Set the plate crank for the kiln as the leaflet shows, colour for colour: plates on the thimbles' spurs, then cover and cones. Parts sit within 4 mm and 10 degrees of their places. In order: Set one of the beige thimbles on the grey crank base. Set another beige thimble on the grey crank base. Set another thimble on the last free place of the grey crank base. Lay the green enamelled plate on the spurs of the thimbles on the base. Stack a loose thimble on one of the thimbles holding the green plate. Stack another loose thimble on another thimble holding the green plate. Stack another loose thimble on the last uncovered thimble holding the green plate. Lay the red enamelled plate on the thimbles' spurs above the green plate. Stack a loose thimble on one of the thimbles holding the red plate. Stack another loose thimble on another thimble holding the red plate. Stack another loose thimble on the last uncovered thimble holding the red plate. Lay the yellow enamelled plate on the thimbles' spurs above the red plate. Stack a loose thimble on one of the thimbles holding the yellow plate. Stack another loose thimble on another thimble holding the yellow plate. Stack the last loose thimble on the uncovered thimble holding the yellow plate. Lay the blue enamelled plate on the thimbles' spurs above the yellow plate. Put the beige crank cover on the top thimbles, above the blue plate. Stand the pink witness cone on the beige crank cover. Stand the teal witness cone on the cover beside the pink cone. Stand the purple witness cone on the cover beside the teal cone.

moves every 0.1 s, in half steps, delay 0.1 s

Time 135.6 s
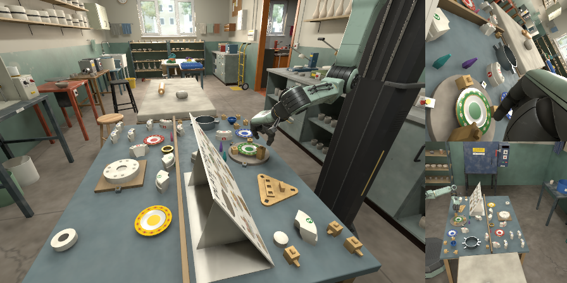C529 R552596431522594527437492578025t519526649i520587650m508553588r487548578e628539450

R500484500r500500501
R500496500
Rm500500501
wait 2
Rt500496501i501506501m499500505
Rt500484502i500518502m498506526
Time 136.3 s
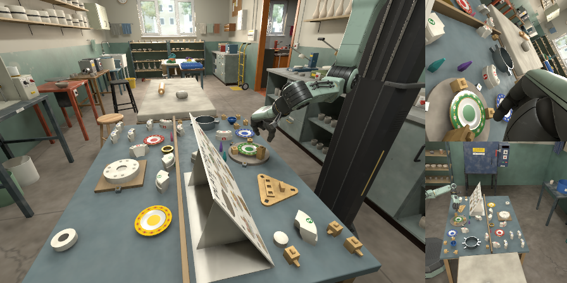C529 R552593432521594528437491578025t519526649i520587650m508553589r487548580e628539450

Rt500474501i507529501m497533551
Rt501471499i509530498m500560552
Rt500476497i507518497m502563531
Ri505509498m502542509
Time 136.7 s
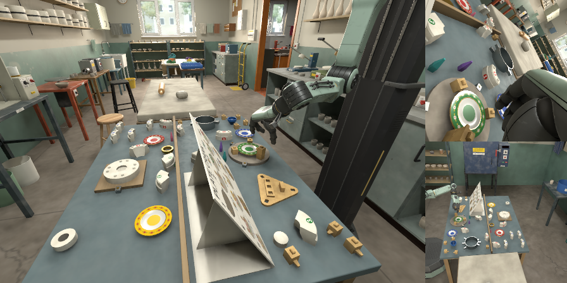C529 R552593432521594528437491578079t519501650i526616651m506583641r487548580e628539450

Rm501519500
hold
hold
R494496481494500501500t500501501i500496501m500498500
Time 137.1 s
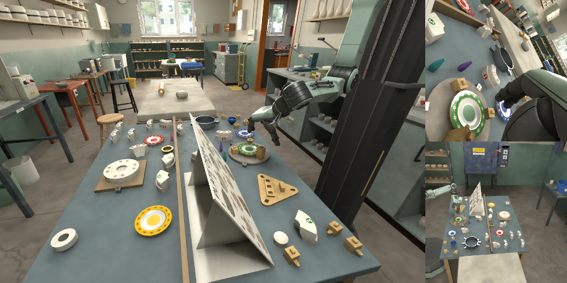C529 R552593432521594528437491578115t519487648i531626649m508625650r487548580e628539450

R488492458486500502500t500505501i500492501m500494500
R484486432480500503500t500508501i500490500m500491500
R484480412477500505500t500511501i500490500m500490500
R486472402474498509500t500510501i500491500m500490500
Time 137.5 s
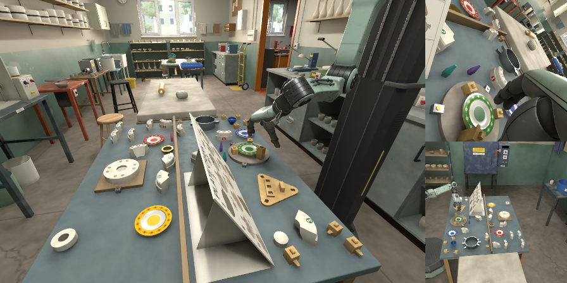C529 R550591422520596519437497578108t519491648i530617650m508620650r487548580e625539447

R493466399473496510500i500490500m500489500
R505464403478494511500t500504499i500490500m500489500
R517468407480496511500t500503498i500489500m500489500
R533486405484500506500t500506499i500489500m500489500
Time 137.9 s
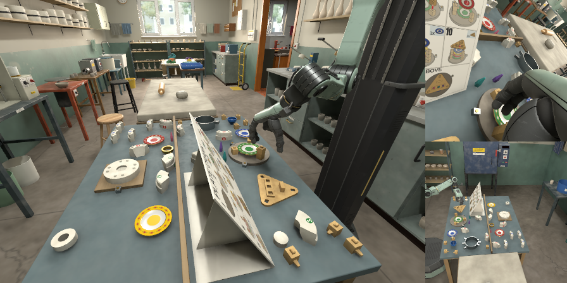C529 R548584400512599502435506576084t519502650i530604650m508606650r487548580e622537441

R547508406486504502500t500508500i500489500m500489500
R555522409488510499500t500510500i500495500m500489500
R560528412491512496500t500511500i500495500m500495500
R563532415491512496500t500510500i500496500m500496500
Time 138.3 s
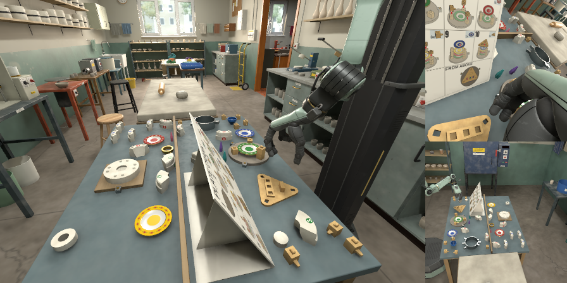C529 R557585378508599491437512577062t519511649i530592650m508592650r487548580e622536433

R563536417491514496500t500510500
R564540420492514494500t500501500m500497500
R564542423492514494500t501506499i500496499m500495499r500500498
R563542425493514495500t500502500i501500500m501500500r500501500
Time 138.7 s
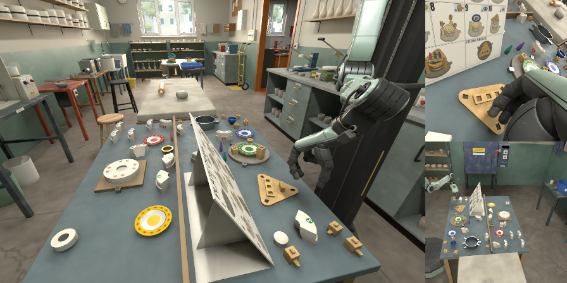C529 R571592359509598484446518582047t519522649i530588650m508588650r487548580e622532423

R558538431495514494500t500503500i500499500m501500500r500500501
R545530446495510494500i500502500m500502500r500500501
R530522465495506497500i500501500m500501500
R515510486497504498500
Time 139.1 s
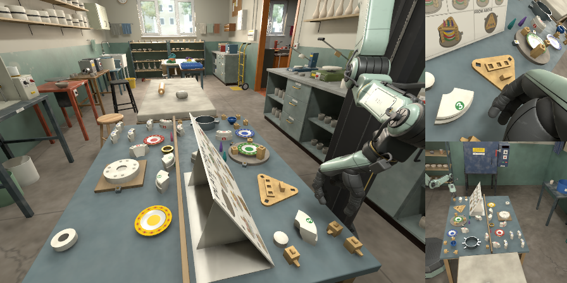C529 R583601343510597480455523586043t520524649i531587650m508587650r487548580e622527411

R502502497
hold
hold
hold
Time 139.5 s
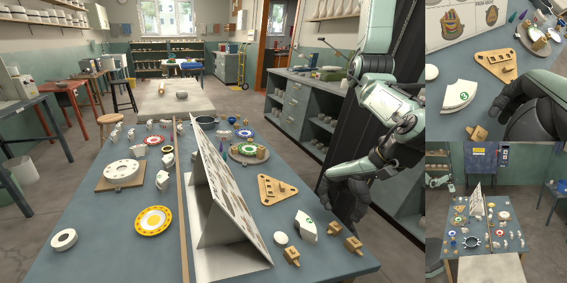C529 R585602341511597478457524587044t520524649i531588650m508588650r487548580e622526409

R502522501t500504500i500497500m500497500
R502544504t500503500i500499500m500499500
R500558503t500507499i500497500m500497500r500500498
R500562500t500502500r500500501
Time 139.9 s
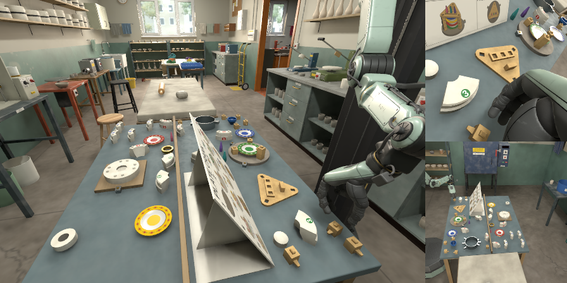C529 R585607341511597478457524587040t520527649i531586650m508586650r487548580e622525409

R500550500t500503500r500500501
R500532500t500508498i499496499m500496499r500500498
R500514500t500501500i500499500m500499500r500500499
Rt500498500r500500501
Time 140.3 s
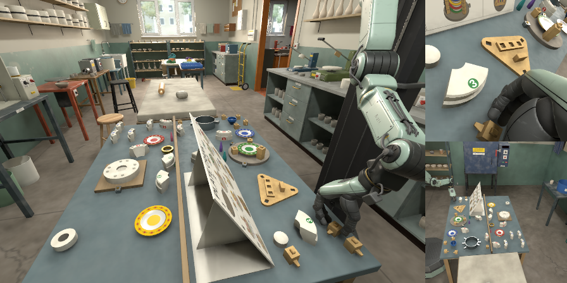C529 R585618341511597478457524587033t520532648i531583650m508583649r487548579e621523405

Rt500495501r500500502
R500500500r500500501
hold
Rt500501500i500499500m500499500
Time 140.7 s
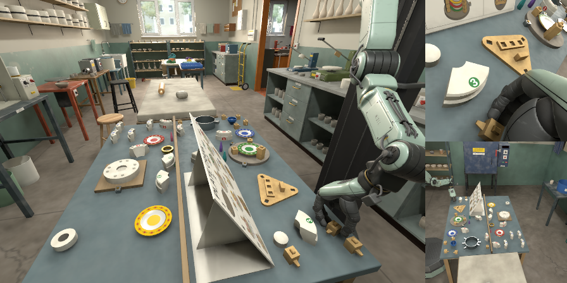C529 R585619341511597478457525587034t520529648i531583650m508583649r487548580e621523404

Rt500505500i500495500m500496500
hold
Rt500504500i500495500m500496500
Rt500504500i500495500m500496500
Rt500499500i500498500m500496500
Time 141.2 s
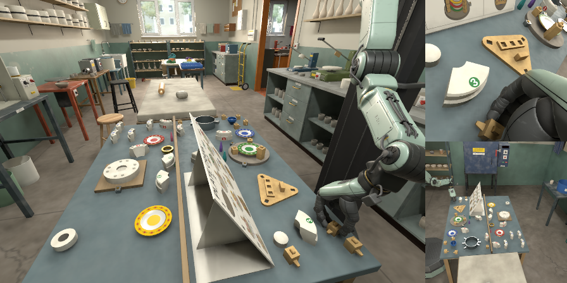C529 R585619341511597478457525587026t520533649i531578650m508579650r487548580e621523404

Rt500502500m500499500
Rt501510498i499496499m500497499r500500497
Rt501518495i499493498m499495497r500500496
Rt501518495i499492498m499493497
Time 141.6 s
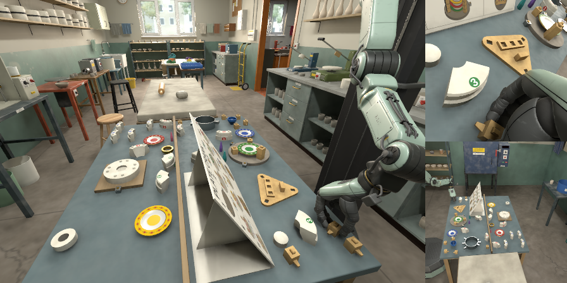C529 R585619341511597478457525587024t520534649i531577650m508577650r487548579e621523404

R500496500t501518495i499490497m499491497r500500496
R500476500
R499454502r500500497
R495442514500498500500r500501497
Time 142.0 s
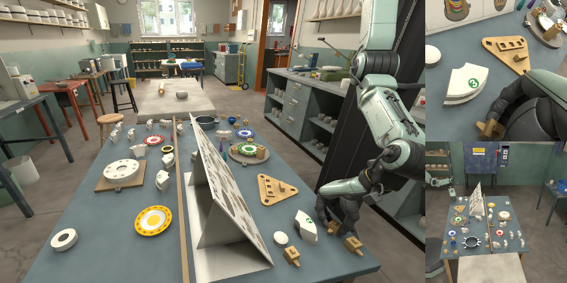C529 R585616341511597478457525587022t519536648i531577650m508577650r487548574e621523406

R492436529
R487438540500496500500r500501497
R479450561500494500500
R470464584500492500500r500501497
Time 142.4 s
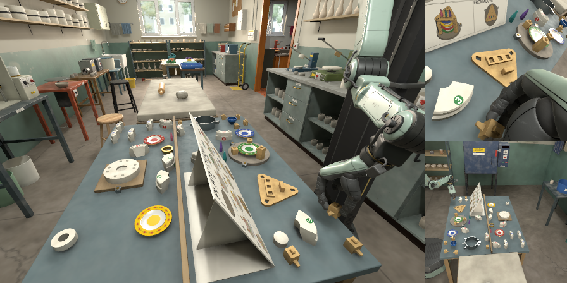C529 R584603346511597478455525586022t519536648i531576650m508577650r487550571e623529415

R464478599502488501500
R462488610502486501500
R461494614500484500500r500501499
R461494614500482500500
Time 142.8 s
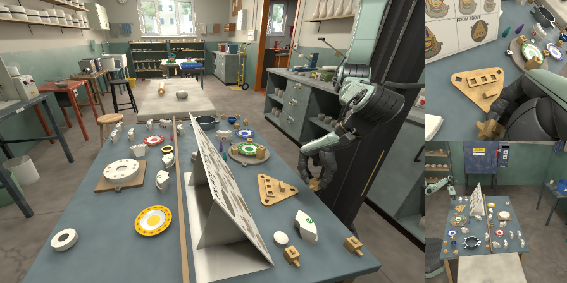C529 R577597368513597479448525582022t519536648i531576650m508577650r487550568e627536434

R459494613502478501500
R460496612502476501500
R460496612502472501500
R459494613502470501500
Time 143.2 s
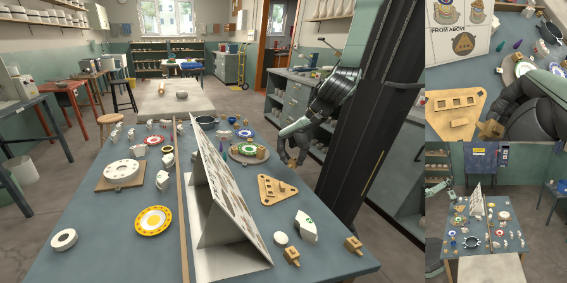C529 R568596393517597481435526572022t519536648i531576650m508577650r487551567e634540453

R461496607502472501500
R464500602503472502500
R466502596503474502500
R467504592502476501500
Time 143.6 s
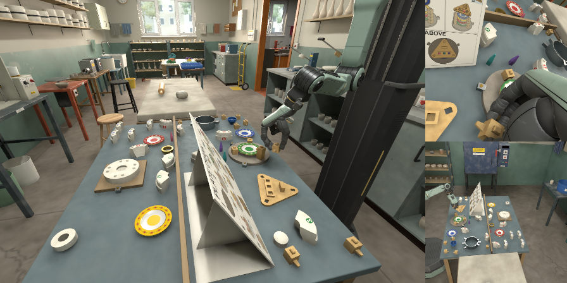C529 R560595417521597486421526556022t519536648i531576650m508577650r487551567e644540463

R467506589500478503500
R468510590502478504500
R468512590503478502500
R468514590502480501500
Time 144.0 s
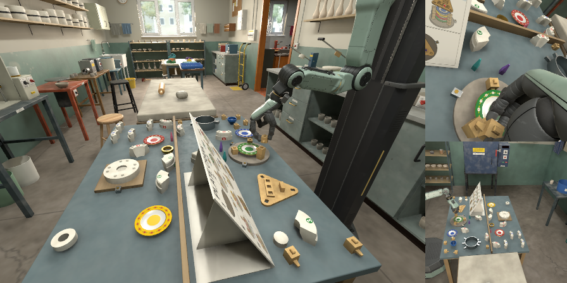C529 R554596437523597490412525541022t519536648i531576650m508577650r487551567e650539463

R467514589500480503500
R470514584500482503500
R476512569502486501500
R481510551502490501500
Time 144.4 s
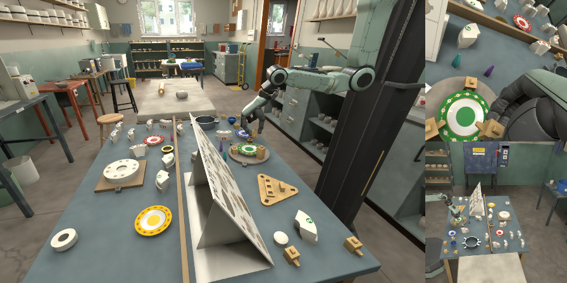C529 R547599457524597493407525527022t519536648i531576650m508577650r487551567e649540459

R490506525
hold
R500498500t502516495m500491496
R500498500502500501500
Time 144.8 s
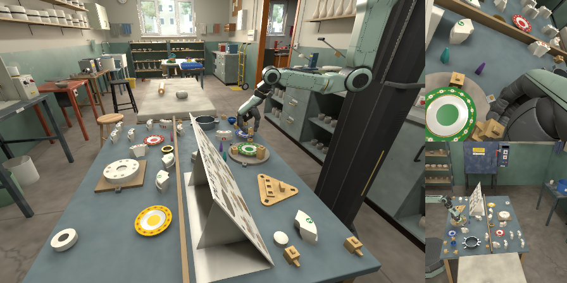C529 R545600464524597494406525522022t519536648i531576650m508577650r487551567e647540458

hold
hold
hold
R503510500501500506500
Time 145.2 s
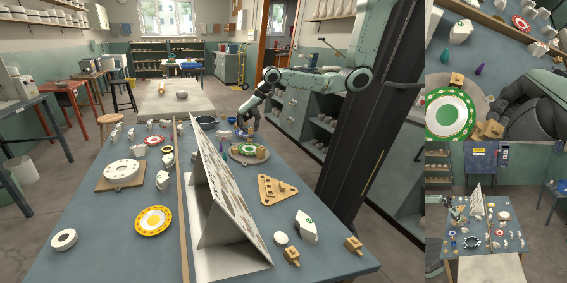C529 R545600464523597495406524523022t520536648i531576650m508577650r487551567e647540458

R504520498502500511500
R504526498502500511500
R502528501
R502526501
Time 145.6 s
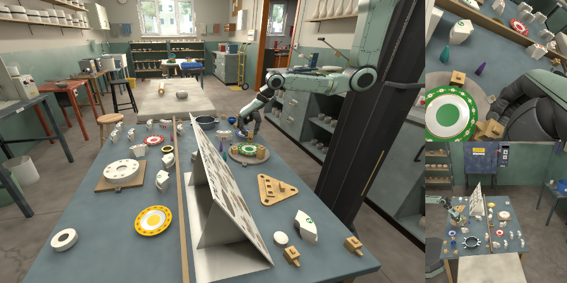C529 R545605464517598496404518523022t520536648i531576650m508577650r487551567e651539458

R500520500
R500512500
hold
hold
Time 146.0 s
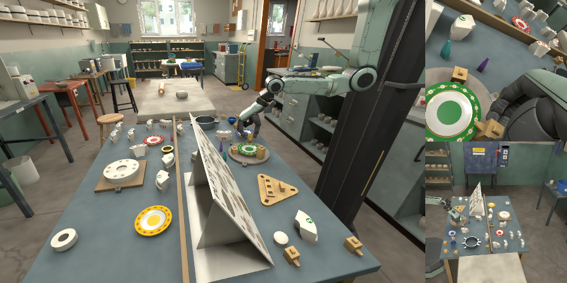C529 R545608464517598496404518523022t520536648i531576650m508577649r487551567e651539458

hold
R500500500
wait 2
Rt501508498i499495498m500496498
Rt500499500i500499500m500499500
Ri500501500m500501500
Ri500501500
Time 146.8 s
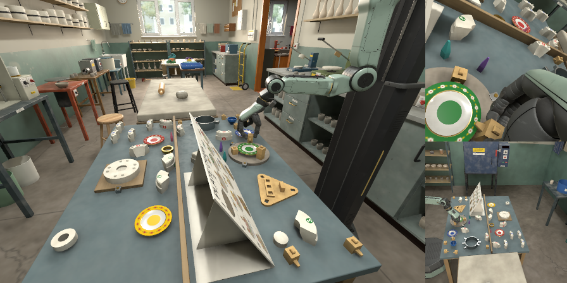C529 R545608464517598496404517523024t520534648i531577650m509578650r487551567e651539458

Rt500500499i500501500m500501500
Rt500499500i500501500m500501500
Rt500495500i500505500m500505500r500500501
R500496500t500491501i500509500m500509500r500498506
R500478500i500508500
R500458500r500499506
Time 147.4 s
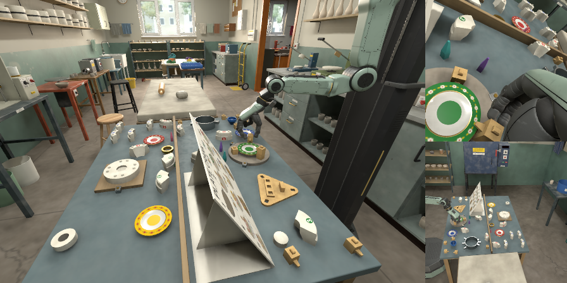C529 R545608464517598496404518523038t519527649i531584650m509585650r487550571e651539458

R500450507500502500500t500499500r500499506
R501454520500508500500r500499506
R499466550502518501500
R497480581502528504500
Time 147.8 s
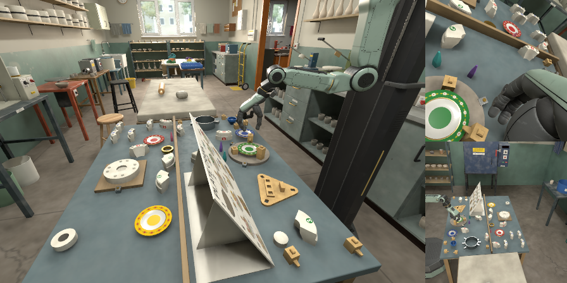C529 R545597467516599495405517527043t519525649i531587650m509588650r487548578e651539458

R493496603501534506500
R494508613502538504500
R496512617505540503500
R496512617507540505500
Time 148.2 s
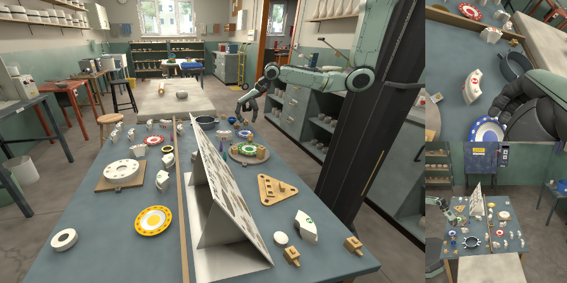C529 R544597490511599492416514552043t519525649i531587650m509588650r487548579e648540456

R494514616507540505500
R494514616507540505500
R494512616508540506500
R496512617509542504500
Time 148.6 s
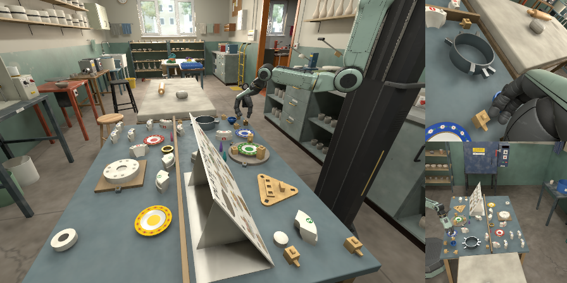C529 R544600516505600493435509575043t519525649i531587650m509588650r487548579e640540458

R494514616508542503500
R494514616508540503500
R494512613509538501500
R493510607509536501500
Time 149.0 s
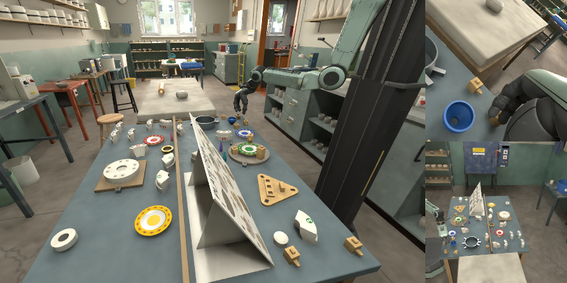C529 R543603542501600496461504592043t519525649i531587650m509588650r487548579e629539466

R494508584507530500500
R497506557504520501500
R498502528504510501500
hold
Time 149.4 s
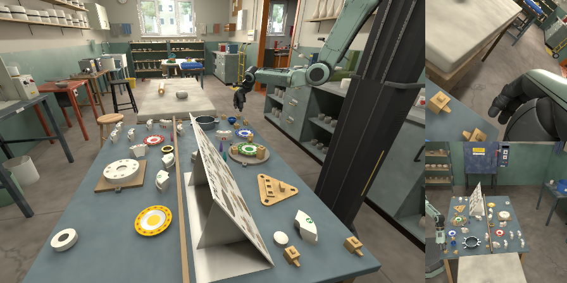C529 R542604558500600499480501598043t519525649i531587650m509588650r487548579e619537475

hold
hold
hold
hold
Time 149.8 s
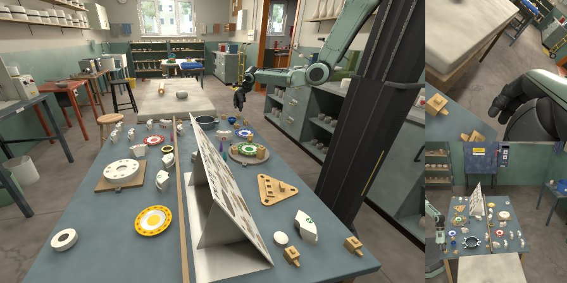C529 R542604559500600500480500598043t519525649i531587650m509588650r487548579e618537476

hold
R498520499t500504500i500496500m500497500
R497542498t500503500i500498500m500499500
R497554498t501508499i499496499m499496499r500500498
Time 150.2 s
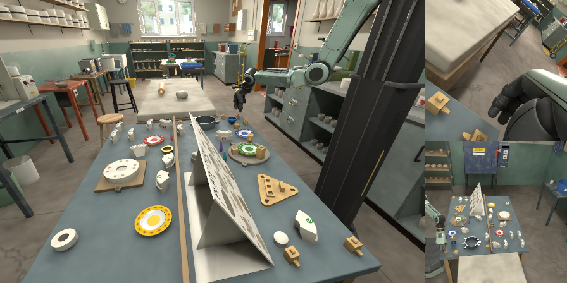C529 R542608558500600500480500598040t519527649i531585650m509586650r487548579e618537476

R498558499t500501500i500498500m500498500r500500501
R500548500t500503500i500498500m500498500r500500501
R501530498t500508498i500495499m500496499r500500498
R501512498t500499500i499500500m499500500r500500501
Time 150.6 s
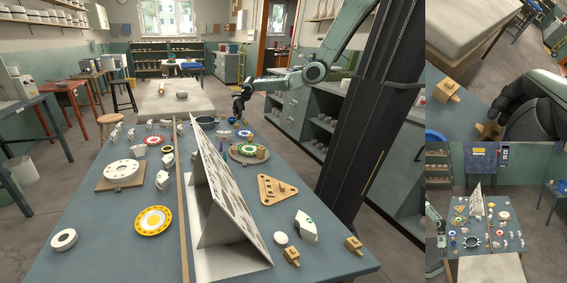C529 R541619558500600500480500598033t520531648i531583650m508584650r487548580e616536478

Ri500502501m500500501r500500501
Ri500503501m500501501
hold
Rt500501501i500497500m500498500
Rt500505500i500494500m500495500
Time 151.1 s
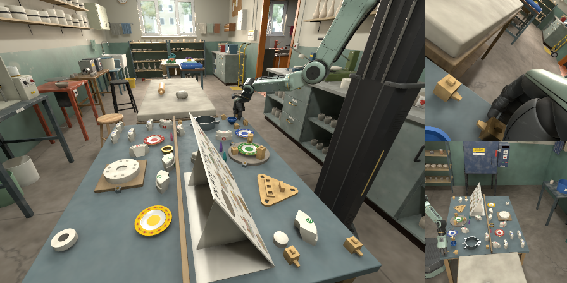C529 R541620558500600500480500598034t520529648i531583650m508583650r487548580e615536478

Rm500495500
Rt500505500i500494500m500495500
Rt500504500i500494500m500495500
Rt500499500i500499500m500495500
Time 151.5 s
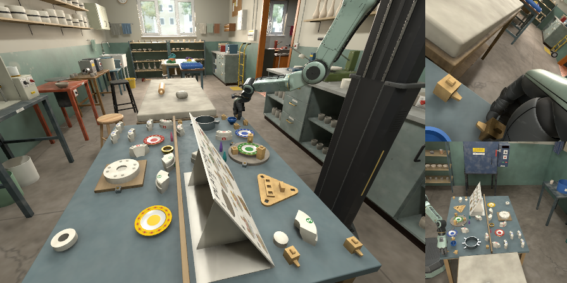C529 R541620558500600500480500598024t520534649i531577650m508578650r487548580e615536478

Rt500504499i500497499m500498499r500500499
Rt501512497i499495498m500497498r500500497
Rt501519495i499492498m500494497r500500496
Rt501518495i499492498m500493497
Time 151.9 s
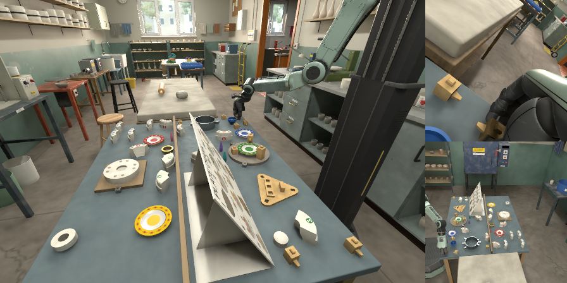C529 R541620558500600500480500598022t520535649i531575650m508576650r487549578e615536478

R500496500t502518495i499490497m499491497r500500496
R500476500
R498452499500496500500r500500497
R498430486500486500500r500501497
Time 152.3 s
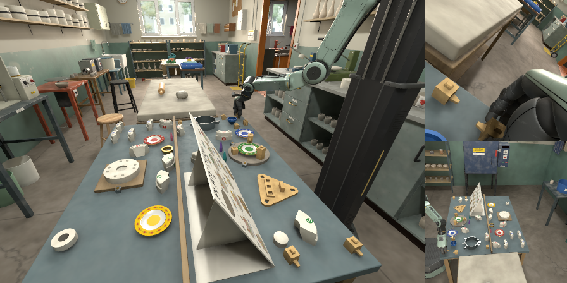C529 R541616558500600500480500598021t520535649i531575650m508576650r487549574e616536477

R498420472500472500500
R496436458500458500500r500501497
R494460447497448500500
R492478443497442500500r500501497
